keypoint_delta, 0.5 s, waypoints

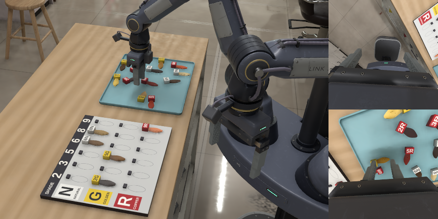R -61 835 1310, 0 100 0, 35 0 93, 36. L 163 595 656, 0 100 0, -59 0 81, 110. Camera 1748, 2 59 80, 100 -3 0

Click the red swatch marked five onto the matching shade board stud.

R517515581498500502501500501 L500500500
